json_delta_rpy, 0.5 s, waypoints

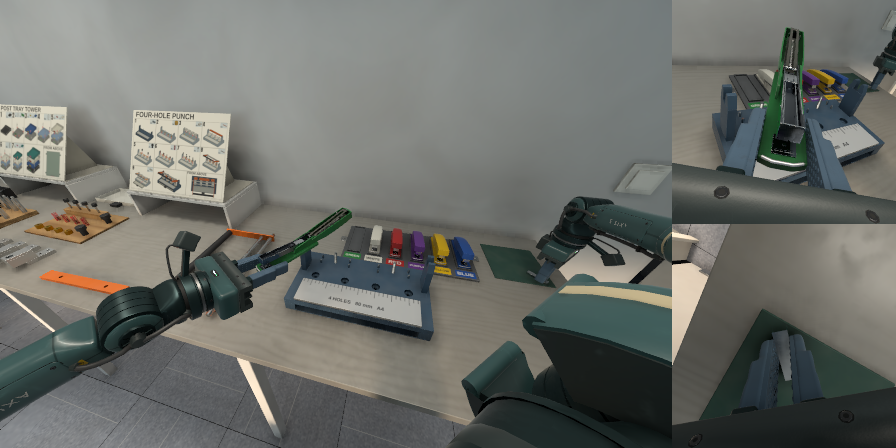R 205 -759 879, -1 0 -100, -1 100 0, 12. L 441 -99 1044, 26 -95 -19, -96 -26 1, 34. Base. Camera 107 -44 1344, 72 -41 -55, -49 -87 0

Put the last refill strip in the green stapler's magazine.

{"right": {"position": {"x": 27.8, "y": 74.7, "z": 51.4}, "rotation": {"roll": 0.5, "pitch": 2.0, "yaw": 12.9}, "grip": 0.07}, "left": {"position": {"x": -0.3, "y": 0.2, "z": 0.7}, "rotation": {"roll": -0.3, "pitch": -0.1, "yaw": 0.0}, "grip": 0.18}, "base": {"forward": -0.1, "left": 0.0, "turn_left": 0.0}}
